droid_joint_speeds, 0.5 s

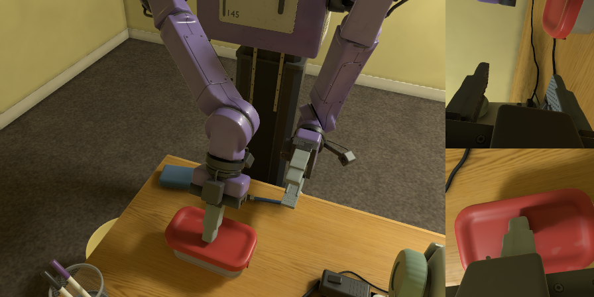R joints 100 -18 45 50 -60 -58 85, 634 91 80, 45 0 -89, -2 -100 -1, 0. L joints 120 6 8 129 -146 -109 115, 515 209 127, 99 -2 -16, -16 0 -99, 70. Torso joints 704. Camera 1021 254 652, -71 -26 -65, -37 93 2

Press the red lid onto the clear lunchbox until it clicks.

[0.02, 0.01, 0.01, 0.01, 0.01, -0.01, 0.00, 1.00, 0.00, -0.01, 0.00, -0.02, -0.01, 0.02, 0.00, 0.26, 0.000]
